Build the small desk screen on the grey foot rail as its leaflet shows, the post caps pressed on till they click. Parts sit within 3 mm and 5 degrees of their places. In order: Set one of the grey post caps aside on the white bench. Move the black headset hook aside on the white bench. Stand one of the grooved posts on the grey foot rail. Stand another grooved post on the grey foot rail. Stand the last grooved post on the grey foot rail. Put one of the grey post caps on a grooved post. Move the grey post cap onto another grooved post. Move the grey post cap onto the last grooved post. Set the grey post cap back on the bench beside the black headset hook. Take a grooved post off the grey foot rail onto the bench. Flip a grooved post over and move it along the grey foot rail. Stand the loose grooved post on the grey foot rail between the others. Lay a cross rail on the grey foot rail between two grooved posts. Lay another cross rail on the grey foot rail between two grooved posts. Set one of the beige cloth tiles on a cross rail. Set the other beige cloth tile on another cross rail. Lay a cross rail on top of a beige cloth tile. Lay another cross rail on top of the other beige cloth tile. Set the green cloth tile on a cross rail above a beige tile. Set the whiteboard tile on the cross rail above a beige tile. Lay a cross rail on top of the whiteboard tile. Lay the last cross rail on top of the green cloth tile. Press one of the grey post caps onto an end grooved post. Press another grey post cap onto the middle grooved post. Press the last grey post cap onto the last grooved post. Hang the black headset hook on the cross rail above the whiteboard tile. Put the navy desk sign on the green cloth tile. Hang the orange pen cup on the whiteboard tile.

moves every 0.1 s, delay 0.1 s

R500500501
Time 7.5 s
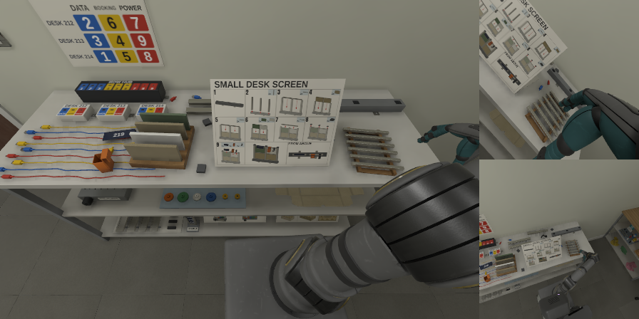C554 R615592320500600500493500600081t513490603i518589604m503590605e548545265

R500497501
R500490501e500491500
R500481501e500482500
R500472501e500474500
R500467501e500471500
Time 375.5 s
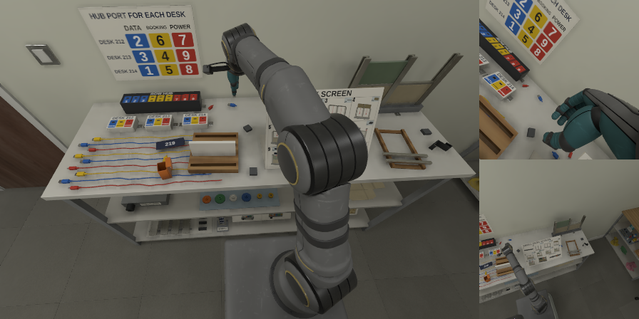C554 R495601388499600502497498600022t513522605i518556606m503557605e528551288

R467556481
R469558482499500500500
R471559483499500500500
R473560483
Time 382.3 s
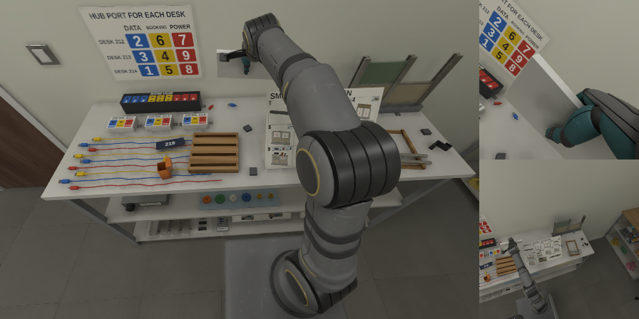C554 R507583396495596526498474597008t513529605i518549605m503550605e533548283

B504482500
B505476500
Rt500508497i500494498 B507470500
B508465500
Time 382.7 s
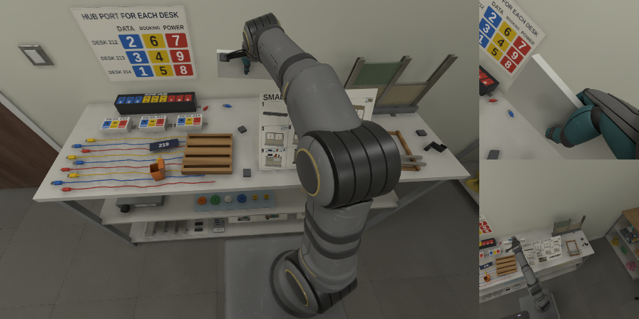C554 R508583396495596526498474597008t513529605i518549605m503550605e533548283

B509459500
B509454500
R502499500 B510449500
B512444500
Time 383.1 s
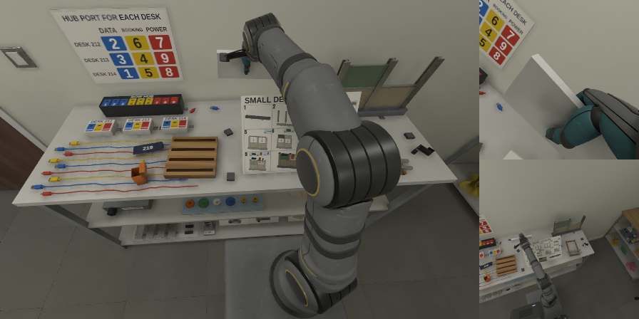C554 R507583396495596526498474597008t512528604i518549605m503550605e533548283

B513440499
B513436499
B514433500
B515431500
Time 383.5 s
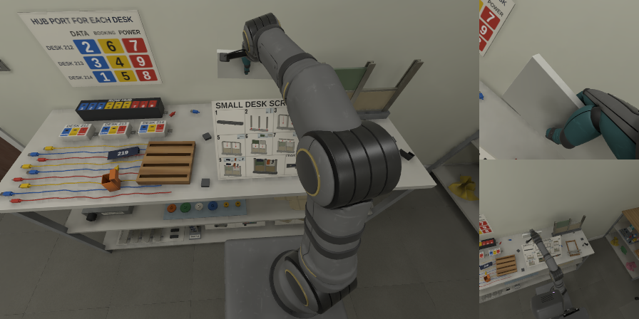C554 R507583396495596526498474597008t512528604i518549605m503550605e533548283

B515429500
B515426500
B516424500
B516424499
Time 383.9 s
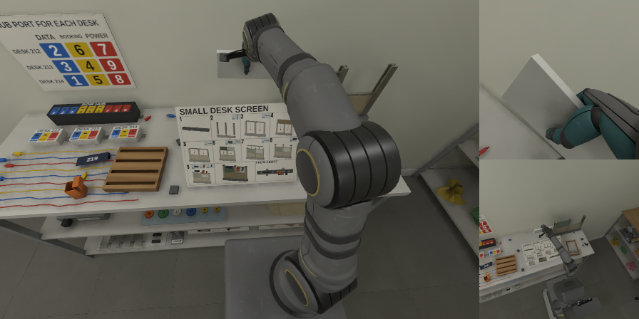C554 R507583396495596526498474597008t512528604i518549605m503550605e533548283

B516424499
B516425500
B516425500
B516426500
